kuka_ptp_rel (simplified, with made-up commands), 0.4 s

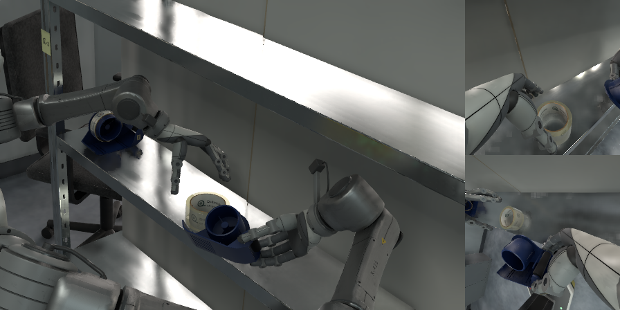R joints 54 50 -39 75 -70 93 -131, 576 -148 103, -72 60 -34, 58 25 -78, 63, tips 12 11 134, 25 91 135, 7 89 135, -11 87 131. L joints 52 52 -36 96 -108 58 -143, 662 101 91, -3 -46 -89, -96 26 -10, 104, tips 9 10 133, 25 -110 136, 7 -112 136, -11 -113 131. Torso joints 623. Camera -201 -892 849, 61 64 -46, 74 -66 7

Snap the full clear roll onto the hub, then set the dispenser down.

R: PTP_REL {A1 0.27, A2 0.23, A3 -0.18, A4 -0.54, A5 -0.21, A6 0.41, A7 -0.09}
R: GRIP(47.9)
R: SET_thumb({thumb_x -1.1, thumb_y 0.3, thumb_z 0.3})
L: PTP_REL {A1 0.17, A2 -0.22, A3 -0.27, A4 -0.11, A5 -1.25, A6 -0.25, A7 0.75}
L: GRIP(103.6)
